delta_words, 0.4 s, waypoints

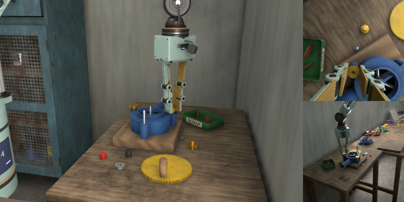R 79 299 912, 0 100 0, -81 0 -59, 28. Base. Camera 407, 0 30 95, 100 -1 0

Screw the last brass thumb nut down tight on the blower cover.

R left 1 down 1 away 1 cw 39 close 28 B500500500
